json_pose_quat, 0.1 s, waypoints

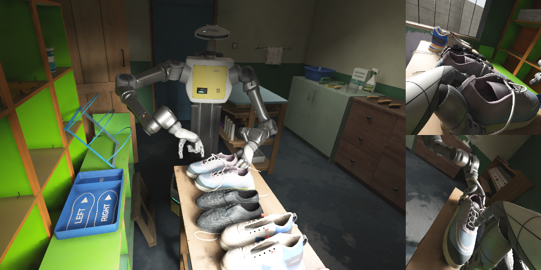R 651 -110 307, 8 10 -99, 8 99 11, 58, tips 10 0 134, 16 101 136, 7 47 80, -11 43 71. L 647 76 237, 7 -77 -63, -100 -7 -2, 66, tips 12 -7 134, 28 -89 135, 9 -90 134, -10 -93 131. Base. Camera 1611 -123 869, -90 6 -43, 4 100 5
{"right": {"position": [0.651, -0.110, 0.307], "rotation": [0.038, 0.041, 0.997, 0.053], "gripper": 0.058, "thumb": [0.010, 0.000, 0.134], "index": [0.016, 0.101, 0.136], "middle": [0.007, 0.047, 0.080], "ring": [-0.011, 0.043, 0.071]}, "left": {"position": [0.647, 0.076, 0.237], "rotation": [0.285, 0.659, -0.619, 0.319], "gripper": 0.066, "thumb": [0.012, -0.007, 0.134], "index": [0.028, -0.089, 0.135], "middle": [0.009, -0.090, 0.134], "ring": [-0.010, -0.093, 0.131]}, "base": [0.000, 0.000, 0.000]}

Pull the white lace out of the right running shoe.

{"right": {"position": [0.654, -0.104, 0.291], "rotation": [0.036, 0.050, 0.997, 0.047]}, "left": {"position": [0.646, 0.083, 0.218], "rotation": [0.289, 0.664, -0.616, 0.310], "gripper": 0.052, "thumb": [0.017, -0.057, 0.122], "index": [0.023, -0.059, 0.129], "middle": [0.006, -0.071, 0.131], "ring": [-0.011, -0.086, 0.131]}, "base": [0.000, 0.000, -0.001]}
